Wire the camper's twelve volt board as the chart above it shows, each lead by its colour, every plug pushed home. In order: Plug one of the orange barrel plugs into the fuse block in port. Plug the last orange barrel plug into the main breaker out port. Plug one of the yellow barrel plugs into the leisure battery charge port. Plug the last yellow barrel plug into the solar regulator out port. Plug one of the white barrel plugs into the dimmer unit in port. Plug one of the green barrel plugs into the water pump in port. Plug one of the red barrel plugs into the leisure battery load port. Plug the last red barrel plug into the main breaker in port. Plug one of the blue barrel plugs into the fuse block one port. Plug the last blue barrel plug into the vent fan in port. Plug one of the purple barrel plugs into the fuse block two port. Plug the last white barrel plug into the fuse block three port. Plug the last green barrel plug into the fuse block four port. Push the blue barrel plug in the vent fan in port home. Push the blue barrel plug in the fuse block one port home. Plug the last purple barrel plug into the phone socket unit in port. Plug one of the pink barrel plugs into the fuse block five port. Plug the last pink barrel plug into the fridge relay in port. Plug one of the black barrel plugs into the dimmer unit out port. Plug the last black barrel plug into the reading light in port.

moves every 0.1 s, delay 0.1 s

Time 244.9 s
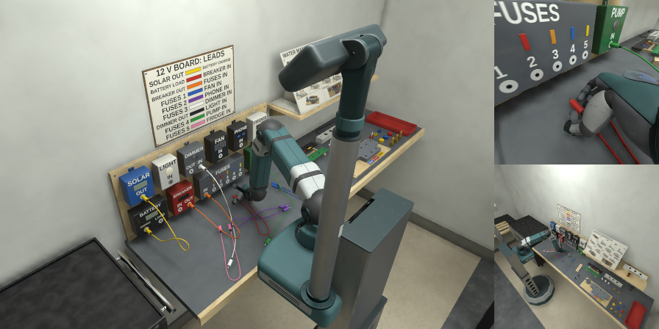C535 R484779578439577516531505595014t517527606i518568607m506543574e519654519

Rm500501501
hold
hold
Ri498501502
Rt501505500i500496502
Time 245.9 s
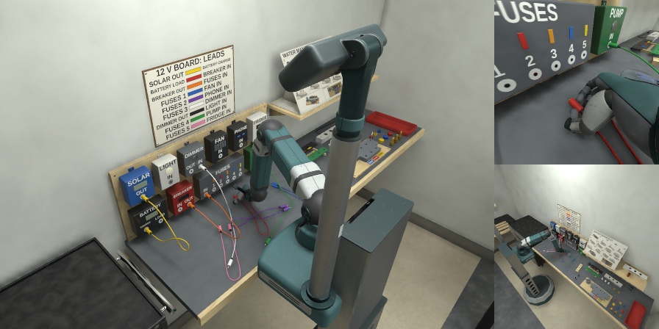C535 R485779578439577516531505595007t518531607i518562607m506544574e519654519

Rt500502497i500497498m500500499
Rt501509495i501492496m500500497
R499502498t501515493i502489494
R500495498t501512495m500500497
R500488498t501513494i502488494m500500497
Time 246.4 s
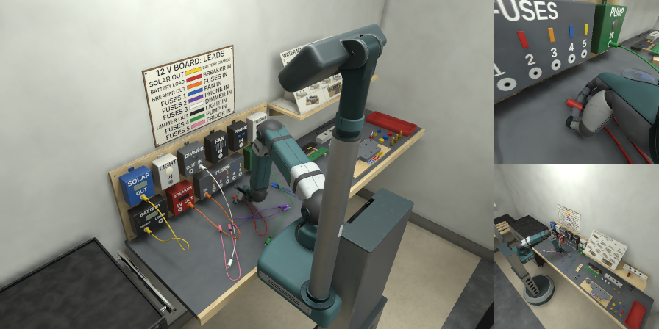C535 R485779577439578516531506595002t518534604i519558606m506544571e519653519

R500483500t502511496i502488494m500500497
R500484500t502506498i502492496m500500497
R500489500t501503499i501494497m500500497
Rm500500497
Rm500500497
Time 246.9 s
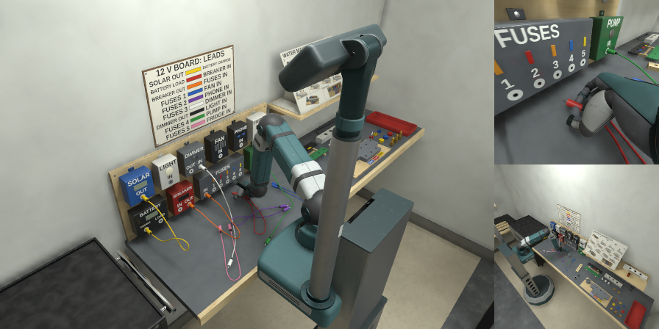C535 R485772577439578516532506595002t518535605i518558607m506544566e520647518

Rm500500497
hold
hold
hold
hold
R501493499501501502500
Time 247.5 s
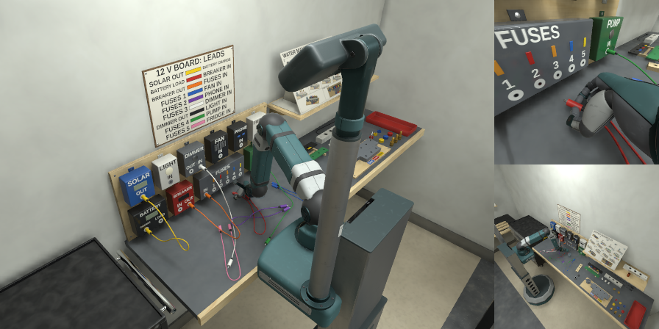C535 R485772577439578516532506595002t518535605i518558607m506544563e520647518

R503485498502502503500
R505471496504503506500
R507459493507505508500
R510446490508506511500t501505498i501493496m500501500
R511438489509506513500t502506497i502491495
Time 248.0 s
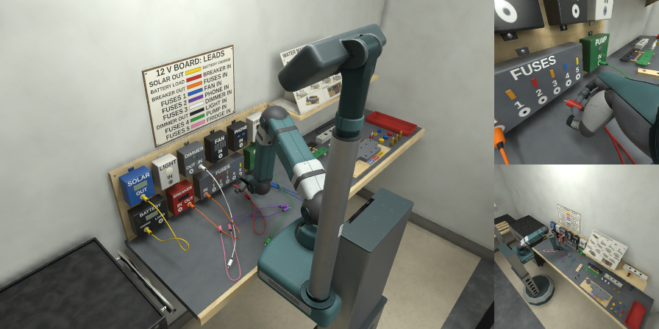C535 R489751574430566529539501592002t518535605i518558607m506545563e523635513

R511434489510506514500t501508497i502490495
R511434488511506514500t501510496i502489494
R511433489511505515500t502511495i503488492
R510433490511505516500t502513494i503487491
R508434492511505519500
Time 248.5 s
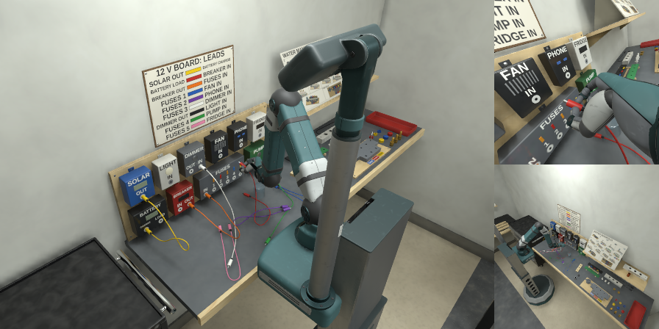C535 R494718570421542545548495588002t517535605i518558607m506545563e530615501

R506434493512504521500t502514494i503485491
R504434495513503523500t503514494
R502434497513501525500
R500434499514499527500
R499434501515498529500
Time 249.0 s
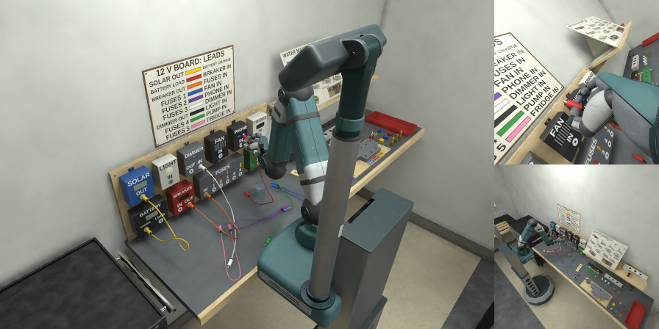C535 R496682567415496553553497584001t517535606i519557608m506545563e534604490

R499435501515496530500
R499437501514494528500
R499445501512494522500
R500454501509495516500
R501464501
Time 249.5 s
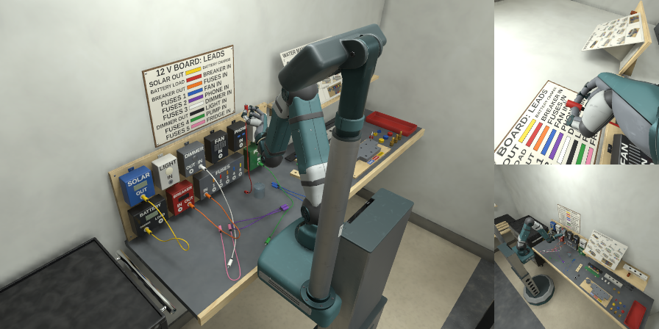C535 R496648567424448539546500589001t517535606i519557608m506545563e536600484

R501469500501499503500t503510496i502488493
R501471500t503506498i501492495m500500499
R500471500i501493495
R500469501t502506498
R501464500
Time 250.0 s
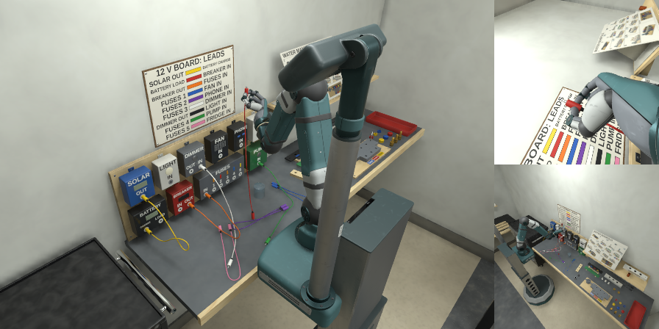C535 R496634568424448539545500589002t518534606i518557608m506545562e541594472

R501455500
R501447500
R501447500
R501452500t501507497i502492495m500500501
R500465500t501509496i502491494
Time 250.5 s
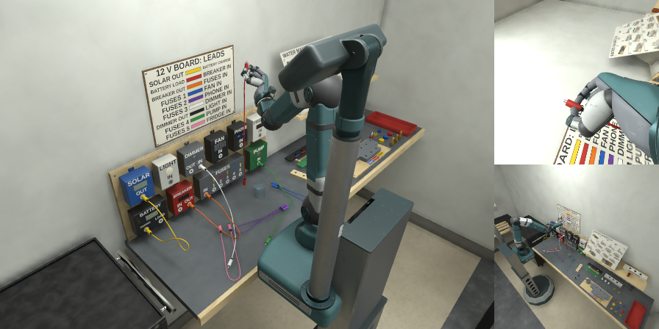C535 R496608568424447539545500589002t518534606i519557607m506545562e548589454

R500478501t501506498i501493496
R501489501
hold
hold
hold
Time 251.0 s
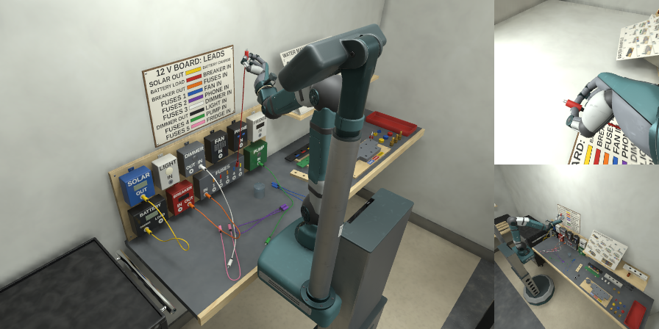C535 R496602568424448539546500589002t518534606i518557607m506545563e549588451

hold
hold
hold
hold
hold
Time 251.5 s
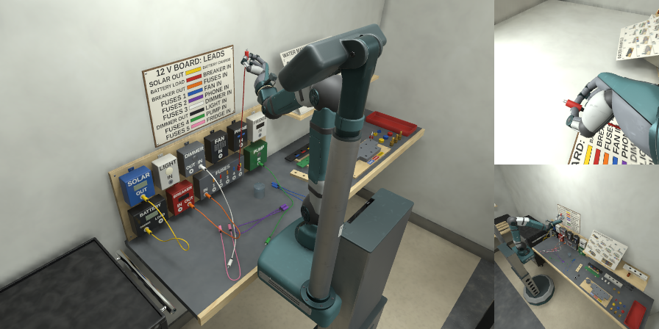C535 R496602568424448539546500589002t518534606i518557607m506545563e549588451

hold
hold
hold
hold
hold
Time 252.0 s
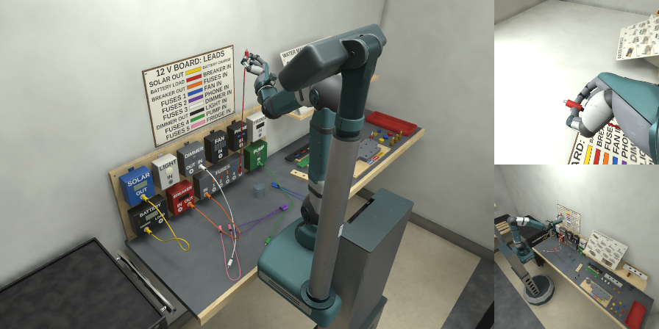C535 R496602568424448539546500589002t518534606i518557607m506545563e549588451

hold
hold
hold
hold
hold
